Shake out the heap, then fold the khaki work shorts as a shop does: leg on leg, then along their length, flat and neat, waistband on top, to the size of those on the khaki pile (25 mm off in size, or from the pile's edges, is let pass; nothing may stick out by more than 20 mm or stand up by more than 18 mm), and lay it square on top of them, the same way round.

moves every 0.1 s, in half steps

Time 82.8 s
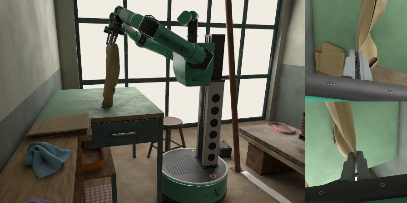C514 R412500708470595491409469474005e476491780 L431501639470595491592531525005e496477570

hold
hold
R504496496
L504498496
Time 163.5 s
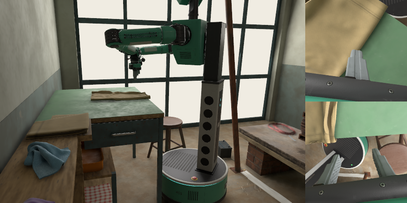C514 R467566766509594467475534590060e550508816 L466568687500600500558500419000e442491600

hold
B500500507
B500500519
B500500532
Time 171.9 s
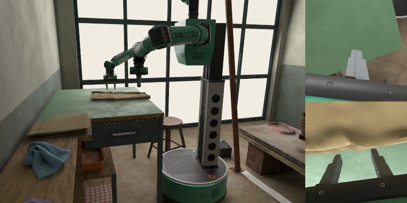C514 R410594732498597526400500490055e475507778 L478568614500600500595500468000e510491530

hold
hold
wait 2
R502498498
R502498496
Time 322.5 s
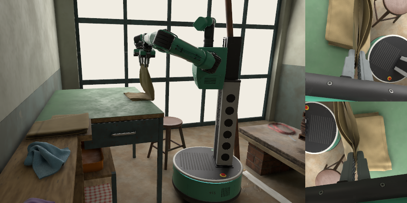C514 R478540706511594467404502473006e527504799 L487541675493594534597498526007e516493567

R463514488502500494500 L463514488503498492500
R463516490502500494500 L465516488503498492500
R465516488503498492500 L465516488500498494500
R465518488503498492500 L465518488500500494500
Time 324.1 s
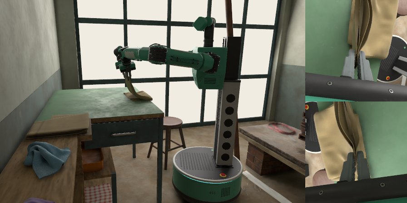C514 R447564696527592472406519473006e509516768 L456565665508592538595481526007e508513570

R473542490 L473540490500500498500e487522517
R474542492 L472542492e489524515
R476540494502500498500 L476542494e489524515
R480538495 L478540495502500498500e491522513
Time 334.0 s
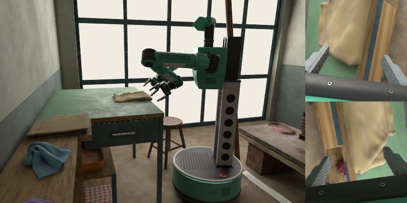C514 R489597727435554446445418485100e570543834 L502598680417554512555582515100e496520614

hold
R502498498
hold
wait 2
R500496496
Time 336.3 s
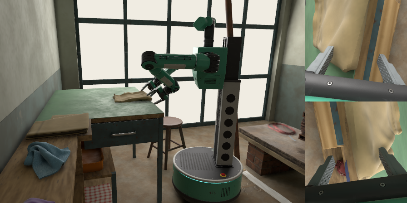C514 R482605725435554446445418485084e564548831 L495606677416553512555582516084e496524610

R500516496 L500516498
R500514498 L500514498
R500512498 L500512498
R500508498 L500508498
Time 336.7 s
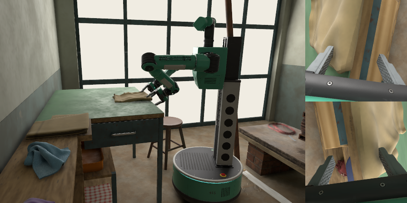C514 R482608725435554446445418485084e564550830 L495609677416553512555582516084e496526610

R502506498 L502506498
hold
R506500498 L506500498e500498506
R508498501 L508500501
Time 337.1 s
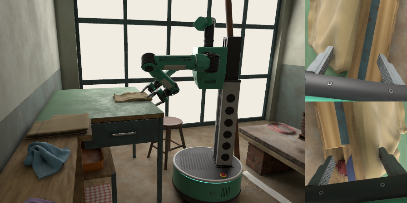C514 R482609725435554446445418485084e564551830 L496610677416553512555582516084e496527611

R512500501 L510500501
R512500501 L512500501
R512498503 L514500501
R514498503 L514500503
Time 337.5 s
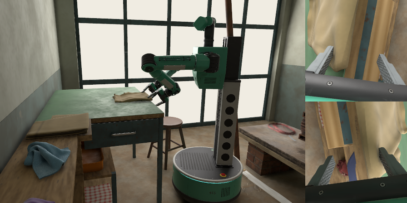C514 R484609726435554446445418485084e566551831 L498610678416553512555582516084e496528613

R514498501 L514498503
R512498501 L512498501
R510500501 L510500499
R508500501 L508500501
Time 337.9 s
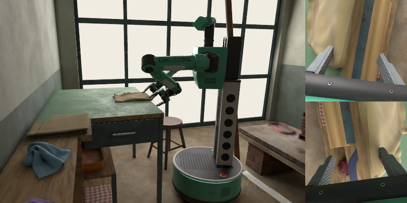C514 R486609726435554446445418485084e568551832 L500610679416553512555582516084e496529614

R506498498 L506498500
hold
hold
R506488500 L506490498500500498500
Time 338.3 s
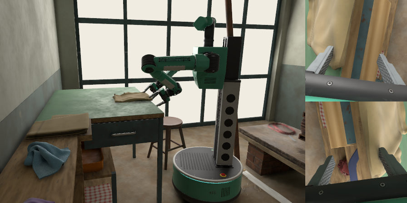C514 R487609726435554446445418485084e569551832 L500610679416553512555582516084e496530614

R512476501502498498500 L512478501
R518462501 L518462503500500498500
R520450501500500498500 L520450503
R520446501 L518446503500500498500e502464500
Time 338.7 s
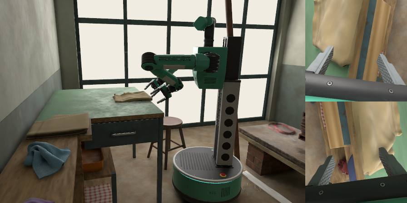C514 R490600727436555446444419484084e570546834 L504602680417555512556581515084e496526614

R514446499502500498460e501462508 L514446501500498498460e500460496
R504448494502500496460e488458501 L504448498502498496460
R495450490503500492460e480458499 L492450495503500492460
R485452487503500490460 L482452493503500492460
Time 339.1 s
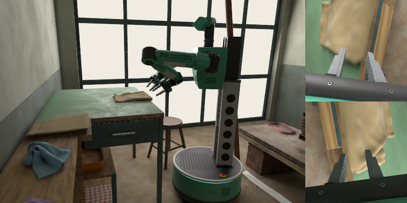C514 R491590726439558447441421482024e569538835 L504591680420558512560578517028e496517611

R477452484503500490466 L476454492503500492461
R471462480503500492500 L473464490503500490500
R469474478503500492500 L467474488503500490500
R466486476503500490500 L461486487505500490500
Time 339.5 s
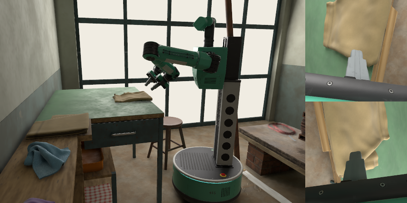C514 R485583722443563448436426481000e561531832 L497584678424564513565574518000e499509599

R458494473505500488500 L455494485505500488500
R448500467505500488500 L447498482505502488500e520486435
R440500462505502488500 L437498480503502488500e522484439
R435500458505502488500 L429498477503500488500e522490441
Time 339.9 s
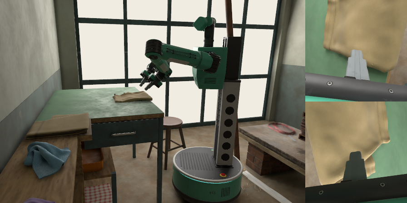C514 R473583715449570450429433479000e548527824 L484584674430570515571567520000e503506586

R431498457505500488500 L425500477505500486500e522498445
R429500457503500488500 L423500477505500488500e519498453
R429498457503500488500 L425498477505500488500e518494465
R434500462505500488500 L431498479503500488500
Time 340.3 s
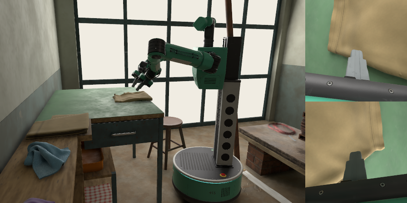C514 R458583706456576451423441477000e533524811 L468585670437576517577560522000e507505577

R438500466505502488500 L435500480503500488500
R442502470503502490500 L437502482503500490500
R444506470502500494500 L439506482503500492500
R442512472502500494500e460510441 L439512482503500492500e498508498
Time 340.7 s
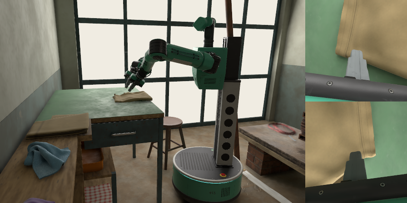C514 R445585699462580453419447476000e523524800 L454586666443580519581553523000e509506573

R442518472502500494500e460514437 L441520482503500492500e496508502
R444522472502500494500 L441524482502500494500e491514509
R448526472502500494500 L445526484502500494500
R453526477502502494500 L451526487502500494500
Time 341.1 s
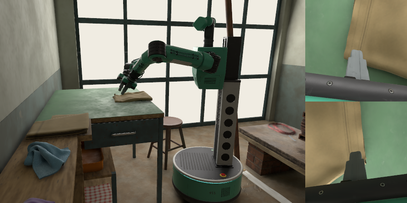C514 R433590693466582454416452475000e516528787 L441591662447582520584548524000e508508574

R461528481502502494500 L459528487502500494500
R471526486502500494500 L471526490502500494500
R481524491502500494500 L482524495502500494500
R492522495 L492524497
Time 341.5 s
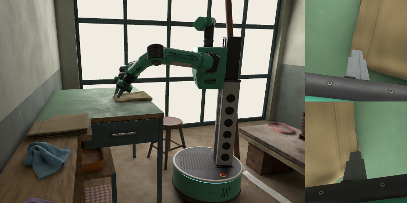C514 R427596690470585456414457475000e512533778 L435598660451584522586544525000e506512575

R498522500 L498522500500500498500
R500522502 L500522500
R502524500 L502522500
R502518500 L502518500
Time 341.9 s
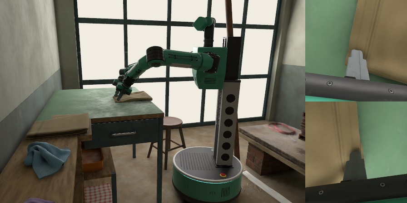C514 R426601690470584456414456475000e511536776 L435603660451585521587543525000e505515576

R502510500 L502512500
R504508502 L504506502e495502510
R506508502 L506504502
R510508503e498498498 L510504503
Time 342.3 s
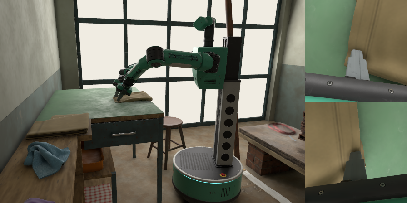C514 R427601690470584455414456475000e511537776 L435603660451584522586544525000e505515577

R514506503 L512504503
R516506505 L516504503
R518508505 L518504503
R520506505 L518504505
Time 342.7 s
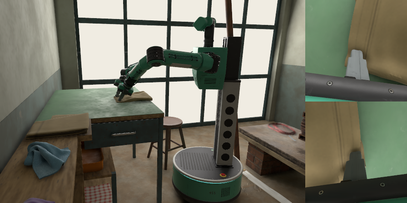C514 R429601691469584455414455475000e512535778 L438603661451584522586544525000e505516576

R522506505 L520504505
R520508505 L520504505
R520508505 L518504503
R518506505 L516504503
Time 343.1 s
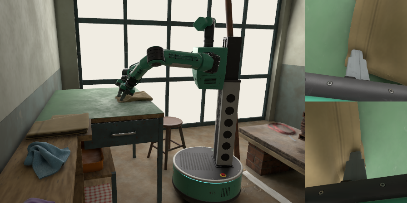C514 R432601692469584455414455475000e513534781 L441603662451584522586544525000e505516576

R516506505 L516504503
R512508503 L512504503
R510508503 L508504501
L506504500
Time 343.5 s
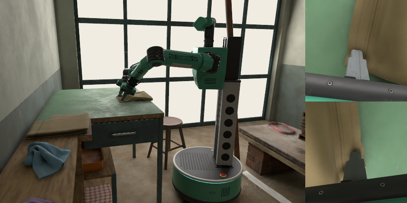C514 R434601692469584455414455475000e514534782 L442603662451584522586544525000e505516575

hold
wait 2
R508504503 L506502500
R512502505 L510498503
R514498507 L512496503
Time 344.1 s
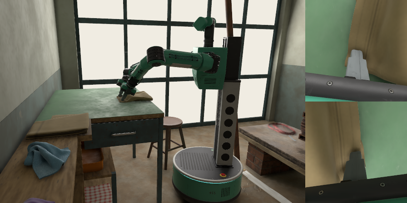C514 R434601693469584456414456475000e514534783 L443603662451584522586544525000e506515575

R514496507 L514492503
R517494509 L518492503
R519492511 L520492503e500492502
R521492515 L524492506500500502500
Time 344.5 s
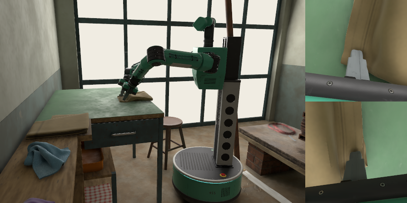C514 R437600694470584456414456475000e515533786 L446602663451585521587544525000e506514575

R525492518500500502500 L528492508
R527494520 L530494506
R527494520 L530494506
R529496518 L532496508500500502500
